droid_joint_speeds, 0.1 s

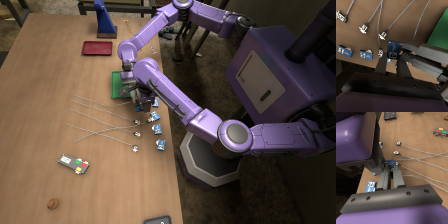R joints 91 54 75 88 131 63 -99, 555 -139 78, 2 82 -58, 100 -2 1, 14. L joints 88 -6 93 59 50 112 25, 522 -106 69, 0 0 -100, -6 -100 0, 29. Torso joints 664. Camera 625 302 705, -25 -48 -84, -95 30 11

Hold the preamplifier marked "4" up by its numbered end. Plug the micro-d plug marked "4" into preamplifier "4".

[0.00, 0.09, -0.01, 0.12, 0.00, -0.16, 0.14, 1.00, 0.00, 0.01, 0.00, 0.02, 0.00, 0.00, 0.01, 1.00, 0.000]
